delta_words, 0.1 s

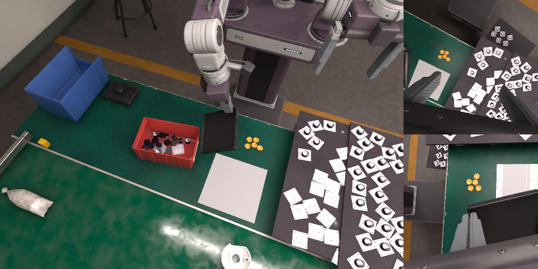R 81 583 429, 28 96 3, -9 6 -99, 2. L 326 405 405, 0 100 0, 99 0 -11, 110. Camera 766, 1 87 50, 100 -1 0

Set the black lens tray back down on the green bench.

R right 1 down 7 away 2 ccw 9 tipleft 3 close 2 L right 0
